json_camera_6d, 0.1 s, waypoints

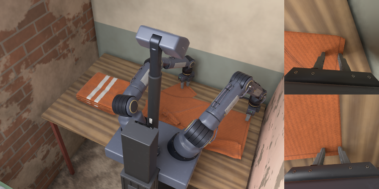R 688 145 1712, 0 70 71, 45 -64 63, 39. L 312 -64 1919, 0 70 71, 86 -37 36, 39. Base. Camera 1340, 0 -70 -71
{"right": {"position": [0.688, 0.145, 1.712], "rotation": [-0.892, -0.322, 0.318, 0.452, -0.635, 0.626], "gripper": 0.039}, "left": {"position": [0.312, -0.064, 1.919], "rotation": [-0.511, -0.611, 0.605, 0.860, -0.366, 0.356], "gripper": 0.039}, "base": [0.000, 0.000, 0.000]}

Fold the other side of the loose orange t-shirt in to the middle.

{"right": {"position": [0.688, 0.147, 1.714], "rotation": [-0.895, -0.311, 0.320, 0.446, -0.637, 0.629], "gripper": 0.039}, "left": {"position": [0.312, -0.062, 1.921], "rotation": [-0.516, -0.609, 0.603, 0.857, -0.370, 0.359], "gripper": 0.039}, "base": [0.000, 0.000, 0.000]}
